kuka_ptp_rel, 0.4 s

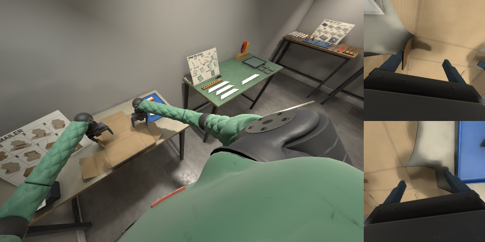R joints 35 26 -46 82 51 -84 37, 811 -137 32, 1 22 -97, -2 -97 -22, 100. L joints 43 27 -56 84 52 -90 42, 819 127 79, 0 -7 -100, -3 -100 7, 100. Torso joints 933. Base. Camera 127 -46 845, 49 -37 -79, -60 -80 1

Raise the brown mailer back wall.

R: PTP_REL {A1 -1.28, A2 1.09, A3 0.45, A4 0.28, A5 -0.84, A6 2.70, A7 -0.97}
R: GRIP(30.8)
L: PTP_REL {A1 1.28, A2 -0.53, A3 -0.30, A4 -3.81, A5 2.34, A6 -3.75, A7 -2.02}
L: GRIP(51.8)
